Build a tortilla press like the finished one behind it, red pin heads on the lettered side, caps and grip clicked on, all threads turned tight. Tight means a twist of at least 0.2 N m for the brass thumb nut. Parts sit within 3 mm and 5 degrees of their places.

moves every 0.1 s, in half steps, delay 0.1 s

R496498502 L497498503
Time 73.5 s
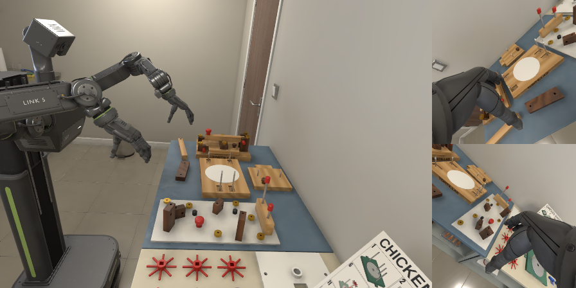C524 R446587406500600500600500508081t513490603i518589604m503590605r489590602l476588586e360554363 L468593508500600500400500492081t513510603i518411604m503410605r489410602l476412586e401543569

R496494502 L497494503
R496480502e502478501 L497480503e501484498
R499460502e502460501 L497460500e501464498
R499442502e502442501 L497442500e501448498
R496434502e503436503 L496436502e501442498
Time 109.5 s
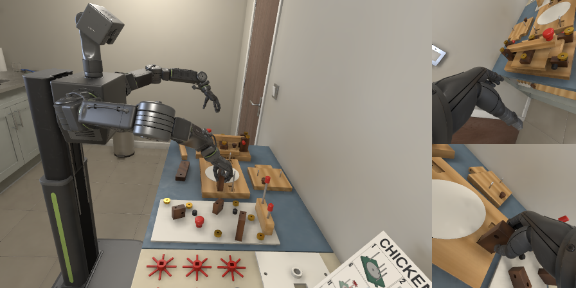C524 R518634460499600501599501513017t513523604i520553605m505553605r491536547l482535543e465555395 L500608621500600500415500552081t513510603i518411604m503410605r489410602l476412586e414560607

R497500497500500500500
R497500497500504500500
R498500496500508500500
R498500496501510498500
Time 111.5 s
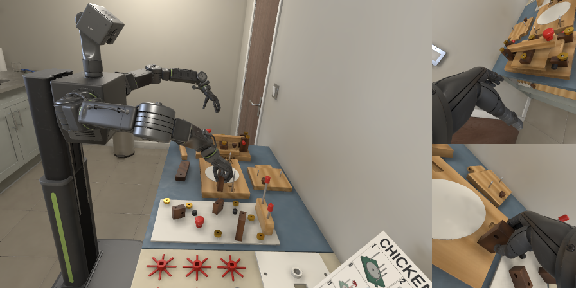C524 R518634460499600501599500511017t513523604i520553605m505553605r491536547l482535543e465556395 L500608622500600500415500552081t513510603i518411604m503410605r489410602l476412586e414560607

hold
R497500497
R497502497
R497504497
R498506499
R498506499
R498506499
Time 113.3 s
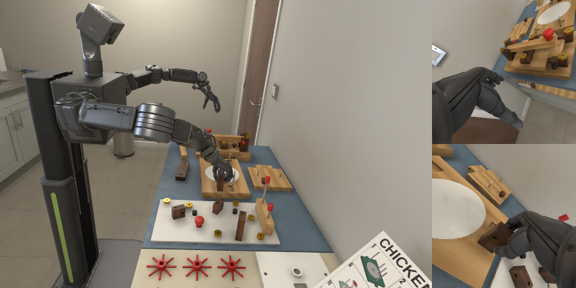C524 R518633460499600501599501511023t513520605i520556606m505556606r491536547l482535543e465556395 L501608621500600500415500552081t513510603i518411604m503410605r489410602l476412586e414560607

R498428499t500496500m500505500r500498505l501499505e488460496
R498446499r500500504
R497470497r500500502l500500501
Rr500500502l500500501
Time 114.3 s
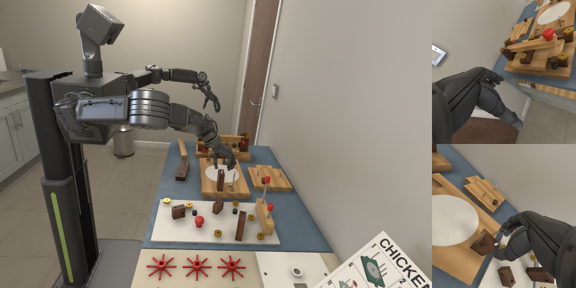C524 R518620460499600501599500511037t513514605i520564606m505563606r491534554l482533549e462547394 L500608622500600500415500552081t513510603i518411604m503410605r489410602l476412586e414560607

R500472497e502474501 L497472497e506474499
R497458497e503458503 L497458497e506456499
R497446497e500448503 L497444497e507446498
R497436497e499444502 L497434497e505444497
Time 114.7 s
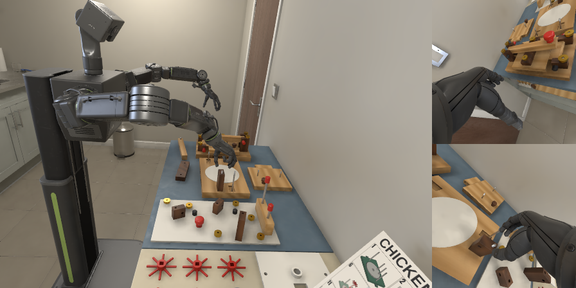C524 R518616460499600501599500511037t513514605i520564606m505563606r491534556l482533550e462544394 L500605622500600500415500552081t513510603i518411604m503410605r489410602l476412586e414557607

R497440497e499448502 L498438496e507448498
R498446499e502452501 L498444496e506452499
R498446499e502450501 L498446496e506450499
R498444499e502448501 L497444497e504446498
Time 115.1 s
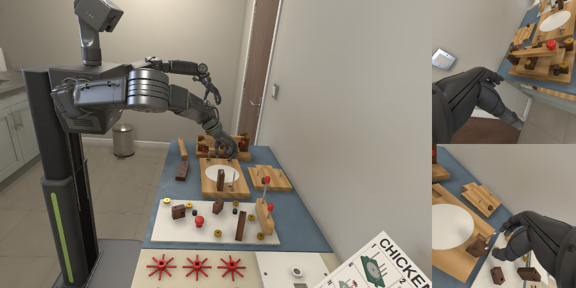C524 R518606460499600501599500511037t513514605i520564606m505563606r491533556l482533550e462535394 L500595621500600500415500552081t513510603i518411604m503410605r489410602l476412586e414548607

R497446497e502448501 L497446497e504448498
R497446497e502448501 L497444497e506446499
R497444497e502444501 L497442497e507444498
R498444499e502444504 L497442497e507442498
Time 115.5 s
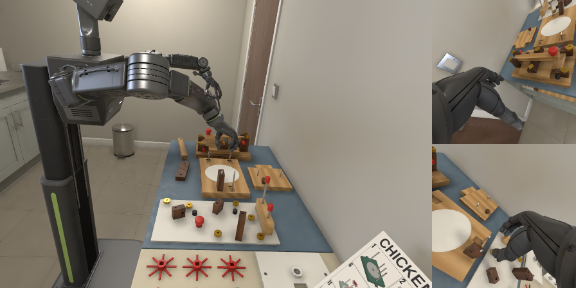C524 R518598460499600501599500511037t513514605i520564606m505563606r491533556l482533550e462526394 L500586621500600500415500552081t513510603i518411604m503410605r489410602l476412586e414539607

R498446499e500448503 L497444497e507446498
R497452497e502454501 L497452497e506454499
R497450497e502452501 L497448497e506452499
R498448496e502450501 L497448497e506450499
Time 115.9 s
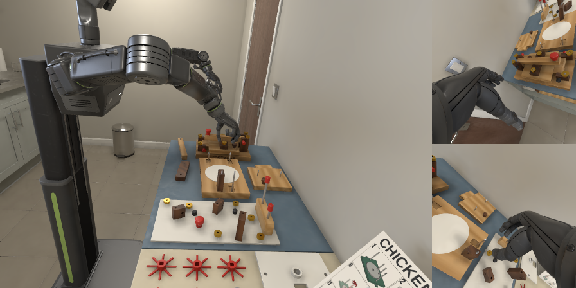C524 R518589460499600501599500511037t513514605i520564606m505563606r491533556l482533550e462517394 L500577622500600500415500552081t513510603i518411604m503410605r489410602l476412586e414530607

R498450496e503450503 L498448496e507448498
R497460497e505454504 L498458496e507450498
R497474497 L498472496e507464498
hold
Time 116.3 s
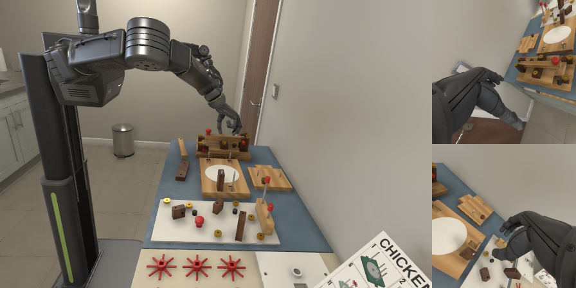C524 R518581460499600501599500511037t513514605i520564606m505563606r491533556l482533550e462509394 L500569622500600500415500552081t513510603i518411604m503410605r489410602l476412586e414522607

hold
hold
L497496497
hold
hold
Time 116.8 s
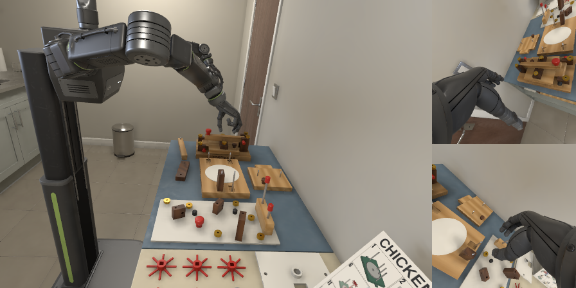C524 R518580460499600501599501511037t513514605i520564606m505563606r491533556l482533550e462507394 L501568622500600500415500552081t513510603i518411604m503410605r489410602l476412586e414520607

B500500501
B499502509
B498505522
B497508537
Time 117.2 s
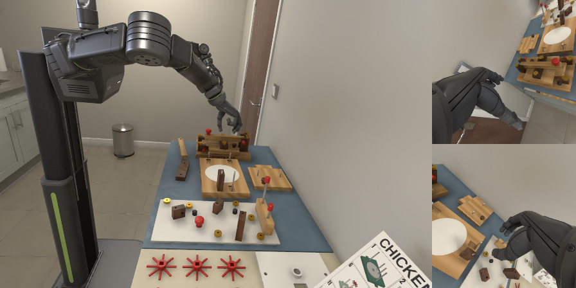C524 R518580461499600501599501511037t513514605i520564606m505563606r491533556l482533550e463507395 L499568622500600500414500552081t513510603i518411604m503410605r489410602l476412586e412520608

B496511551
B495514562
B494516570
B493517574
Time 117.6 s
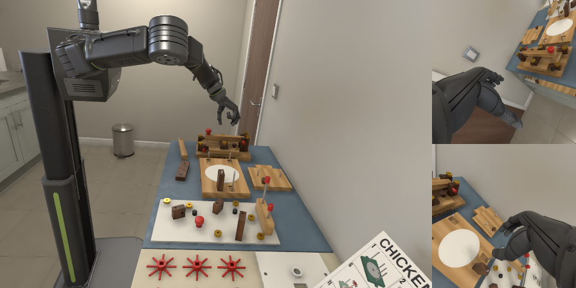C524 R518580485499600501597501525037t513514605i520564606m505563606r491533556l482533550e472507411 L477568642500600500408500539081t513510603i518411604m503410605r489410602l476412586e393520616

B493517576
B493517574
B494515569
B495513561
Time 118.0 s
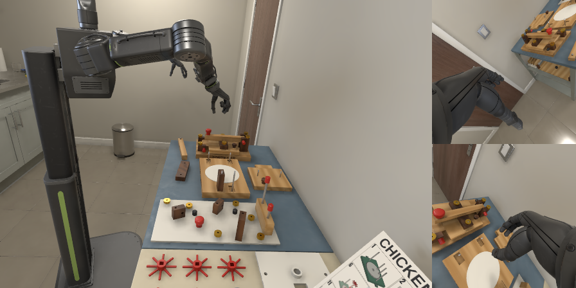C524 R509579523499600501589501545037t513514605i520564606m505563606r491533556l482533550e481507440 L436568667500600500402500519081t513510603i518411604m503410605r489410602l476412586e360520623

B496511550
B497509537
B498505522
hold
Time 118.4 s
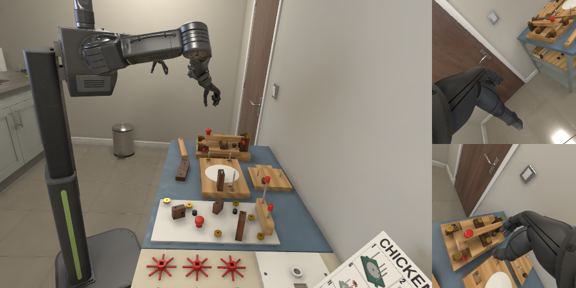C524 R499579547499600501582501558037t513514605i520564606m505563606r491533556l482533550e483507461 L405568679500600500400500504081t513510603i518411604m503410605r489410602l476412586e336520624

hold
hold
hold
hold
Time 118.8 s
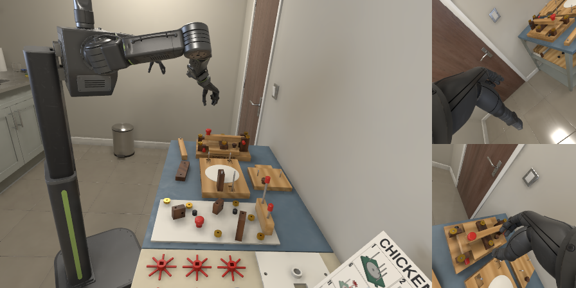C524 R499580548499600501581501559037t513514605i520564606m505563606r491533556l482533550e483507463 L403568679500600500400500503081t513510603i518411604m503410605r489410602l476412586e334520623

hold
hold
hold
hold
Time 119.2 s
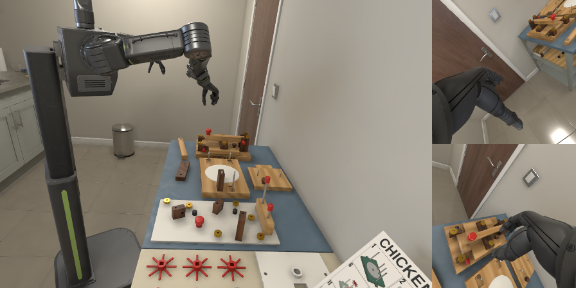C524 R498579549499600501581500559037t513514605i520564606m505563606r491533556l482533550e483507463 L402568680500600500400500502081t513510603i518411604m503410605r489410602l476412586e334520623

hold
hold
hold
R504504480500508500500t500499500i500501500m500502500
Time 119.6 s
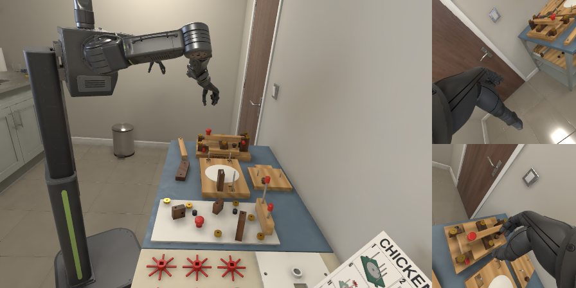C524 R499580549499600501581501559037t513514605i520564606m505563606r491533556l482533550e483507463 L402568679500600500400500502081t513510603i518411604m503410605r489410602l476412586e334520623

R509510458500518500500t500494500i500507500m500507500
R518518424500534500500t500488500i500512500m500512500
R525526394500548500500t500488500i500512500m500512500e502514444
R534534367500560500500e500518428
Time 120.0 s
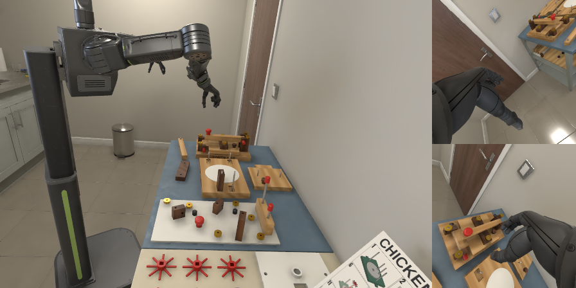C524 R500581542499600501587500549054t513506605i520573606m505573606r491533556l482533550e484508460 L402568680500600500400500503081t513510603i518411604m503410605r489410602l476412586e334520623

R536538351500570500500e496522419
R538542343500574500500e493528414
R538542340497576500500e489530416
R539542338497576500500e485530418
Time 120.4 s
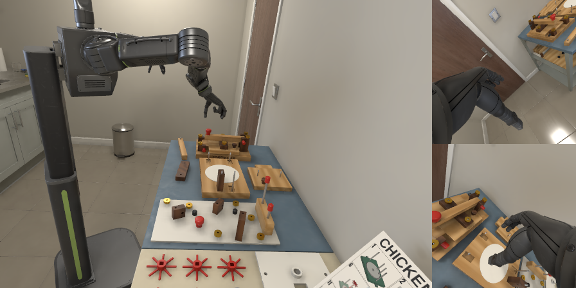C524 R506588518499600502599501513064t513501605i520578606m505578606r491533556l482533550e483512446 L402568679500600500400500502081t513510603i518411604m503410605r489410602l476412586e334520623

R539542338497576500500e481532420
R540542337498576499500e477530424
R539544335498576499500e473530426
R539544335497576500500e472530433
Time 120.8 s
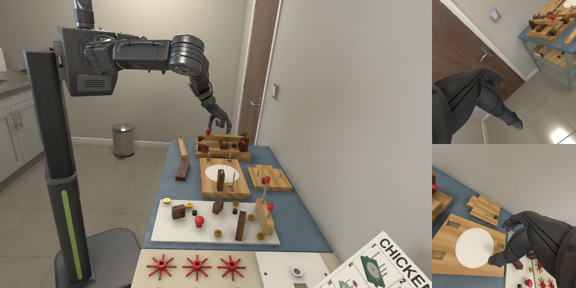C524 R512595492500600502596501471065t513501605i520578606m505578606r491533556l482533550e480517432 L402568679500600500400500502081t513510603i518411604m503410605r489410602l476412586e334520623

R539542338497576500500e471528438
R539542338497578500500e472526446
R539542338497578500500e476522457
R540542337498576499500e478522464
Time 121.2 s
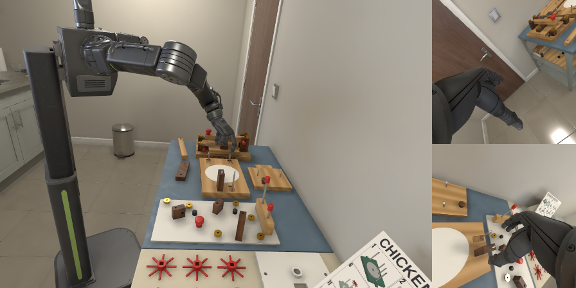C524 R518602466500600501575501433065t513501605i520578606m505578606r491533556l482533550e474521420 L402568679500600500400500502081t513510603i518411604m503410605r489410602l476412586e335520623

R540542337498576499500e483518473
R540544337498576499500
R539542338498576499500
R538540340498576499500
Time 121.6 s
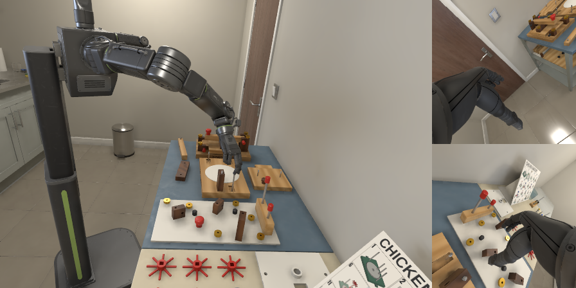C524 R525609439500600501540501408065t513501605i520578606m505578606r491533556l482533550e470525415 L402568679500600500400500502081t513510603i518411604m503410605r489410602l476412586e335520623

R537538344498574499500
R534536357498568499500
R531532373498558499500
R527534401498546499500
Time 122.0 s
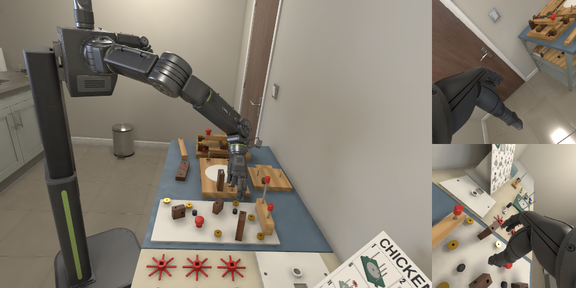C524 R530616415500600501500501400065t513501605i520578606m505578606r491533556l482533550e471529416 L402568679500600500400500502081t513510603i518411604m503410605r489410602l476412586e335520623

R521536424498536499500
R512536453498522499500
R506532477
R499522492498504499500
